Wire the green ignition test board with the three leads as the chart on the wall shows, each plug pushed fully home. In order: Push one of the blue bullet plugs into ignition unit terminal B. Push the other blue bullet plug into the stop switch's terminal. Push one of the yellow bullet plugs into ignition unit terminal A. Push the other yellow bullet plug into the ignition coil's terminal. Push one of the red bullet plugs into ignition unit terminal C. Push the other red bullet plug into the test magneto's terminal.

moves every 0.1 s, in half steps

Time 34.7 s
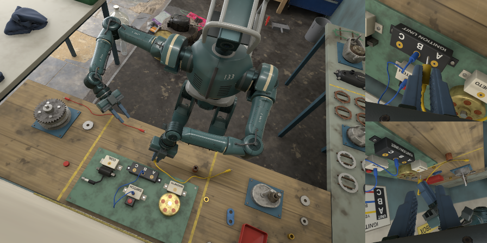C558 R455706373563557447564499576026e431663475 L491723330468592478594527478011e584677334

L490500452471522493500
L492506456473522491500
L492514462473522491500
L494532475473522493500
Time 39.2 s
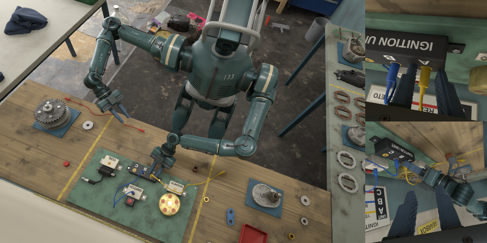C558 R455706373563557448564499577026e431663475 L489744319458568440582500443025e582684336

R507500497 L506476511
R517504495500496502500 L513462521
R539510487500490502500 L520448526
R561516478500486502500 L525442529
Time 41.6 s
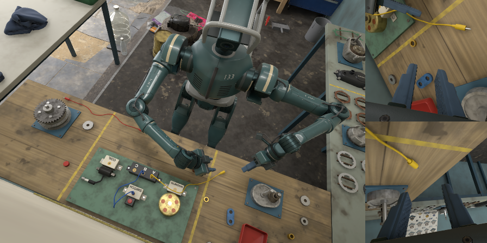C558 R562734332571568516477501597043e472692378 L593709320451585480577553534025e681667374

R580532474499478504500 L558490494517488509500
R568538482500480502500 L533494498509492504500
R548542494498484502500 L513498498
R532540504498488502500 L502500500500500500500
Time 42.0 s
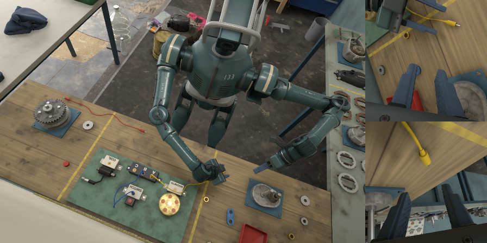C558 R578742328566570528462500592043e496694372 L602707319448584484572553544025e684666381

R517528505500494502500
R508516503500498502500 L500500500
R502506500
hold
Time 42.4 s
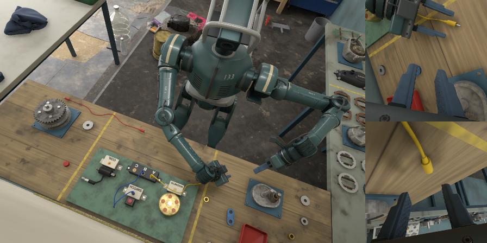C558 R580746329564571530458500591043e500695372 L602707319448584483573553543025e684666381

hold
R496504499500500500483
R494512501500498500500
R489524504
R489530506500496500500
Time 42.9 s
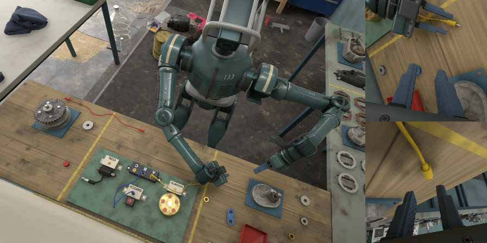C558 R579749329564571530458500591026e500696373 L602707319448584483573553543025e684666381

R489532504
R495526503
R498518502
hold
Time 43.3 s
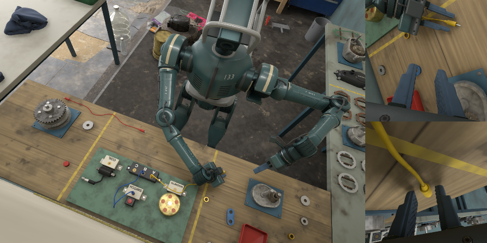C558 R577754330564571531456500590026e501698374 L602707319448584483573553543025e684666381

R500504500
R500502500500500500474
hold
hold
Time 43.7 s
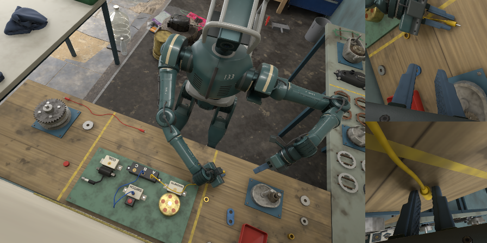C558 R577755330564571531456500590013e502699374 L602707319448584483573553543025e684666381

hold
hold
hold
R498494500498500502500 L500500500502498500500
R492488501495498503500 L500500500506496503500
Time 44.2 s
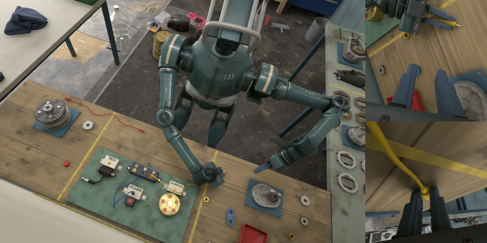C558 R577755330564571531456500590012e501698374 L602707319448584483573553544025e684666381

R480474500493496507500 L500500502511492506500
R469460501490494510500 L498500502517488507500
R449450501483490515500 L498498502521484510500
R430446504478488519500 L498498502524480512500
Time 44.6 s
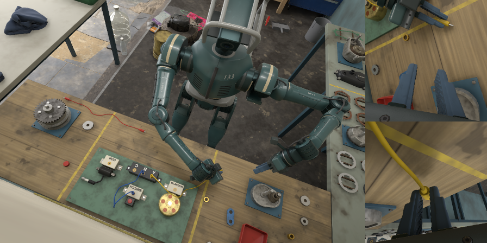C558 R570746330556579527452504588012e491692373 L601707319445583489565551556025e683666380

R414446505476488520500 L498498502526478515500
R408450504476486522500 L495498503526478515500
R404450503475486524500 L498498502526478513500
R404450503475486524500e432438518 L498496502526480513500
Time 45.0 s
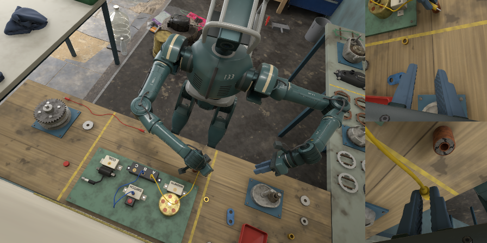C558 R553736331542589516443511582012e473680374 L601707320438579494550545574025e683666380

R402450503476486522500e435438523 L498496502526480515500
R402454503476488522500e436442529 L498496502526478515500e502502500
R402464503476488522500 L498498502526480513500
R398472500478488520500 L498496500526480513500
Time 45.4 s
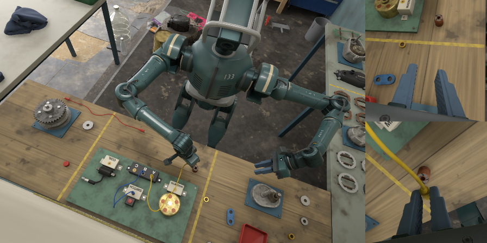C558 R528725332522598499432516572012e458668381 L600706320430572499531531590025e684666381

R396482502480490519500 L498496500526478513500
R394494504480490519500 L498496502526478515500
R390500503480490519500 L498496500526480515500
R392500503483490517500 L496498499526480513500
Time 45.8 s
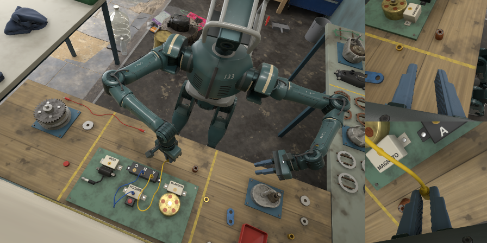C558 R507722333510599487425516565012e445664393 L600705320424565501515517597025e684666382

R392500503481490517500 L496498499522482512500
R392500503481490517500 L498496500519486509500
R392500503481492517500e457492570 L500498500513490506500
R392498503481492517500 L500500500506496503500
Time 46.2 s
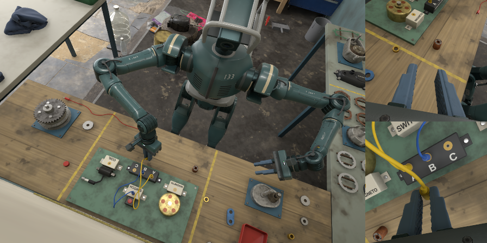C558 R480722334498596471418515556012e434663408 L599705320418558500501501600025e684665383

R390496503481490517500 L500500500502498500500
R392498503481490517500
R394500502481492517500
R394500502481492517500
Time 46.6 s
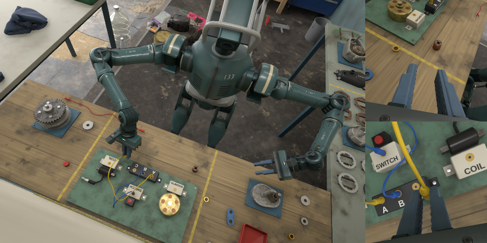C558 R455722335488590457413511548012e428664425 L599705320418558500500500600025e684665383

R404504501481490517500
R418514502481490517500
R441530500480492519500
R466544496481492517500
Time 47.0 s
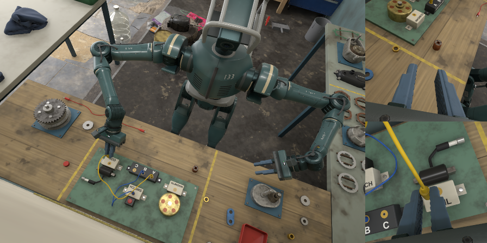C558 R437725335480580444408505540012e425668436 L599705320418558500500500600025e684665383

R486550498481492515500
R496544497484494511500
R500530498490496508500
R500516498495498505500
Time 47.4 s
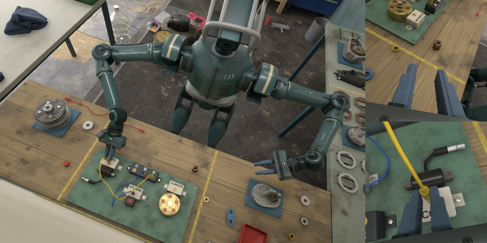C558 R436734335476572435406501535012e425672439 L599705320418558500500500600025e684665383

R502506500498498502500
hold
R500500500
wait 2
R498502500
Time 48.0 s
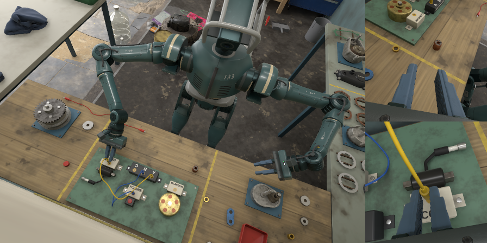C558 R436735335476571433406500534012e425673439 L599705320418558500500500600025e684665383

R498506500
R498514500
R498518500e501500492
R498518502
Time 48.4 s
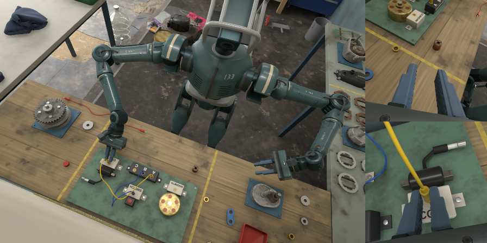C558 R435738335476571434406500534012e425673438 L599705320418558500500500600025e684665383

R498518502
R500524502
R499530504
R497532506
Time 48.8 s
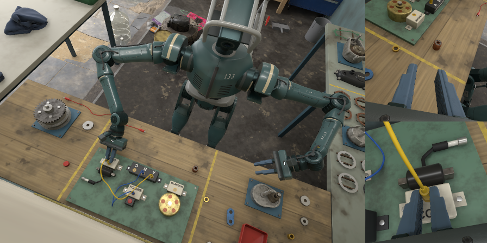C558 R435740334476570433406500534012e426674437 L599705320418558500500500600025e684665383

R497540506
R497538506
R497536508
hold
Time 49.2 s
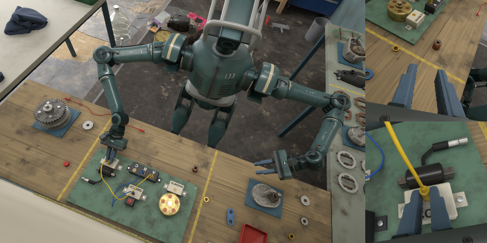C558 R435742334475568431406500533012e426675438 L599705321418558500500500600025e684665383

hold
R497532508
R497526506511502496514
R499516504
R498504500
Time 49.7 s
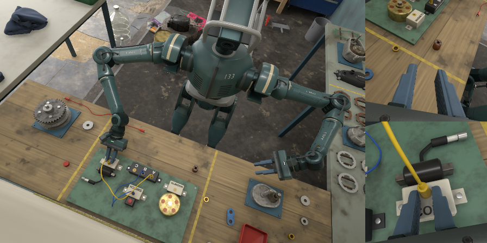C558 R435743335476570433406500534022e426675437 L599705320418558500500500600025e684665383

R498490498502500500500
R502484500
R504474511
R508460522
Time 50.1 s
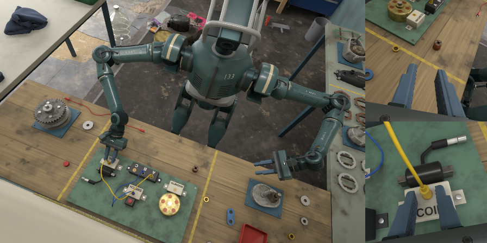C558 R435740336476571433406500534026e425674438 L599705320418558500500500600025e684665383

R511446530
R512436535500500498516
R512444537503504494500
R514458535506508491500
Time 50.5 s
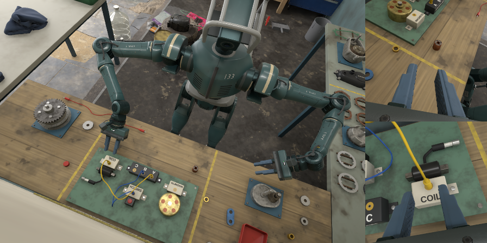C558 R438727343476572434406501535038e425670447 L599705320418558500500500600025e684665383

R514478533509512483500
R515494531510516475500
R515502529513518470500
R515504529513520470500
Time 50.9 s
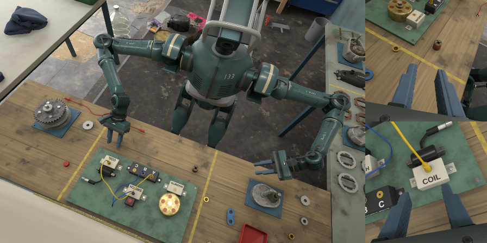C558 R442724350482580443412514546042e425668451 L599705320418558500500500600025e684665383

R513504529513520470500
R515502529513518472500
R515502529513520472500
R517502531513520470500
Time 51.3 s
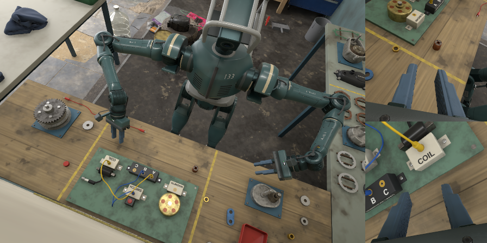C558 R445725357493588453425527561042e425668454 L599705320418558500500500600025e684665383

R515502531513520470500
R515502529515518472500
R517502527515518470500
R517502527513520470500
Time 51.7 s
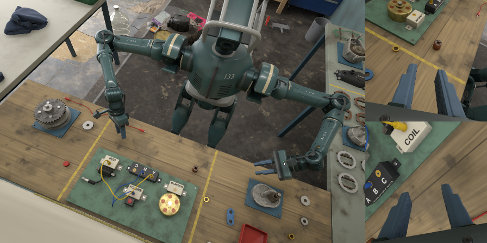C558 R449725363508592462442535574042e426667457 L599705320418558500500500600025e684665383

R517504529513520470500
R515506529513518472500
R516510527513520472500
R516514525513520470500
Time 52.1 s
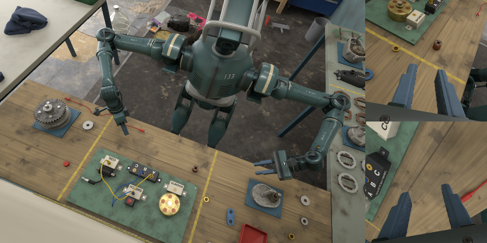C558 R452726369521592468460538583042e426668460 L599705320418558500500500600025e684665383

R517514527513518470500
R517514527513518470500
R516514525513520472500
R516514525513520472500
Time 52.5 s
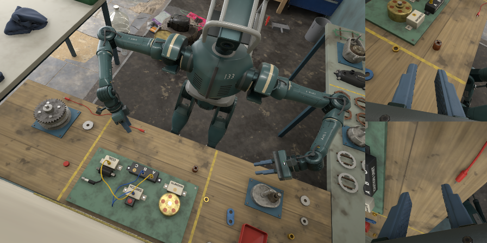C558 R456730375539588473485536592042e427668464 L599705320418558500500500600025e684665383

R516514527513520470500
R516512525513520470500
R516512525513520470500
R516512523513518470500
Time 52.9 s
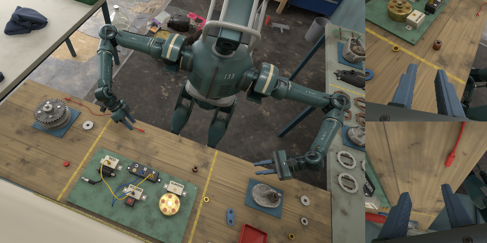C558 R460733381555579474507527596042e428668468 L599705320418558500500500600025e684665383

R514512523513518472500
R514512523513520472500
R519516522513520470500
R520522516513518472500
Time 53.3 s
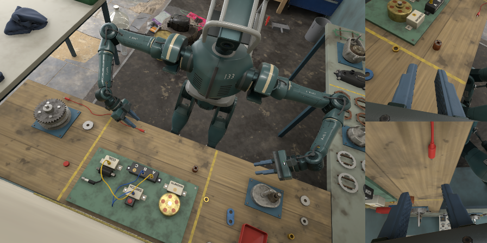C558 R464736386568568472526514596042e429668470 L599705320418558500500500600025e684665383

R524532504513516474500
R527540497510514477500
R519534493507512485500
R511520496504506491500
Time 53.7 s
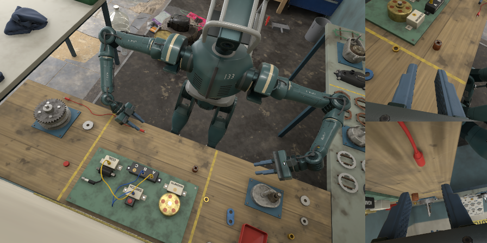C558 R469743386575558469538501593042e428670466 L599705320418558500500500600025e684665383

R504508499503502496500
hold
hold
hold
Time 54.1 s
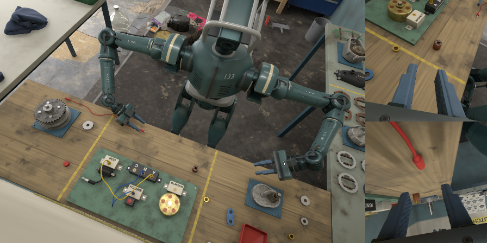C558 R469744386576557469538500592042e428670465 L599705320418558500500500600025e684665383

R500506500500500500484
R500514500
R498528500
R496538501498498500500
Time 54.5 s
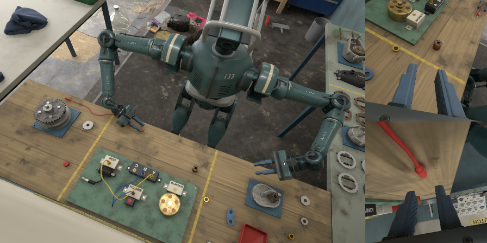C558 R469749386576557469538500592026e427671463 L599705320418558500500500600025e684665383

R498538502
R498532500
R500520500
R500510500
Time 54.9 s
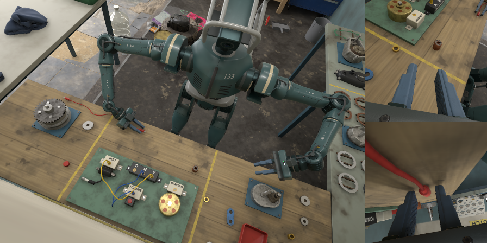C558 R469755386576557469537500593026e427674460 L599705320418558500500500600025e684665383

hold
hold
R500500500500500500474
hold
hold
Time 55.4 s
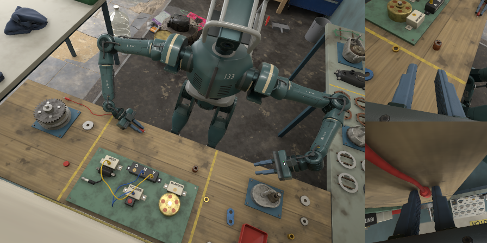C558 R469755386576557469537500593013e427674460 L599705320418558500500500600025e684665383

hold
hold
hold
R500494500500500502500
R500486498499496506500
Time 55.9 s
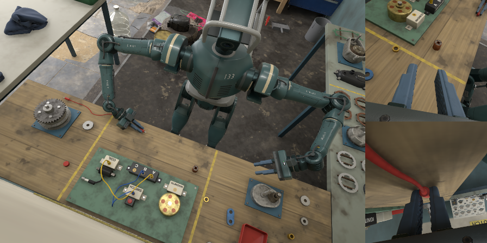C558 R469754386576557469537501593011e427674460 L599705320418558500500500600025e684665383

R499472494496492511500
R498458489491488515500
R499452484490482521500
R500450478490480525500
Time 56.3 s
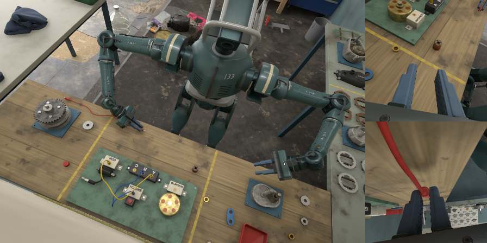C558 R468746383571565473528509596011e427671462 L599705320418558500500500600025e684665383

R501452474487478526500
R501456472487478528500
R499458469487478528500
R499458469487478526500
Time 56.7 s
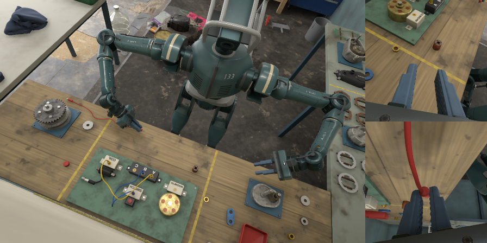C558 R468736377560576477508523597011e426670461 L599705320418558500500500600025e684665383

R499456471487478526500
R499456469487478528500
R498458467487478528500
R498462467487478528500
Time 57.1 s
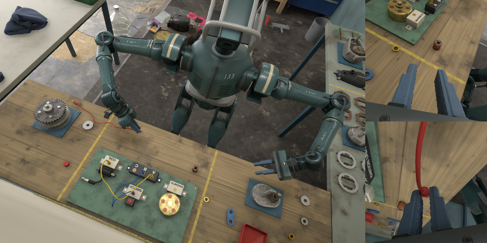C558 R468726370547586478486531594011e425669455 L599705320418558500500500600025e684665383

R498472463487478528500e495488459
R499480459487478528500e494488452
R498492455487478528500e499492449
R499500451487478528500e502494445
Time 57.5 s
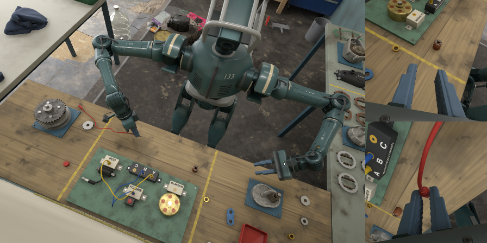C558 R467722362533592477466534588011e425667445 L599705320418558500500500600025e684665383

R499500449487478526500
R499500449487478528500
R499500449487480528500
R499500449487478528500
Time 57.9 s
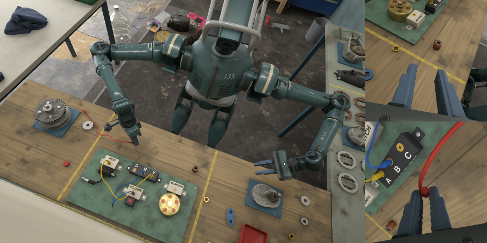C558 R467722350515595471443532575011e426665433 L599705320418558500500500600025e684665383

R499500449487478528500
R499500449487480528500
R499500447487478528500
R499500447487478528500
